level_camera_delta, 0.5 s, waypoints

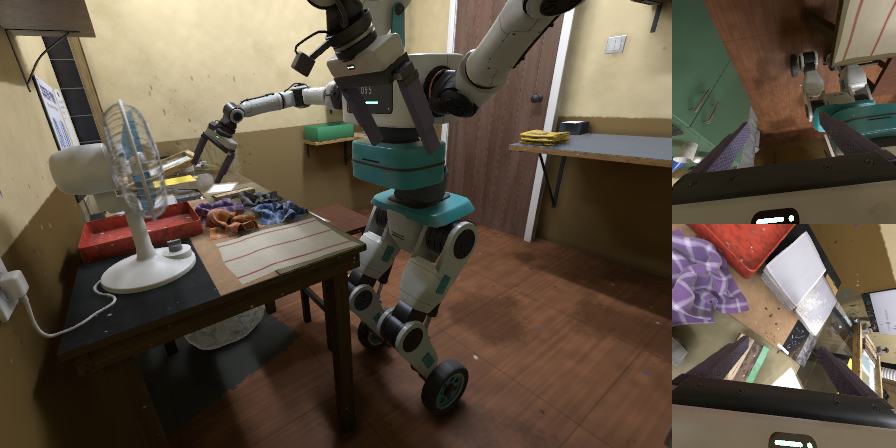R -539 258 1268, -57 82 -2, -74 -50 44, 128. L 108 83 569, 44 85 28, -53 0 85, 128. Base. Camera 1134, -2 38 93, 100 6 0

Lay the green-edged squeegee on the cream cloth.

R521510535493525476500 L500500500 B499500500
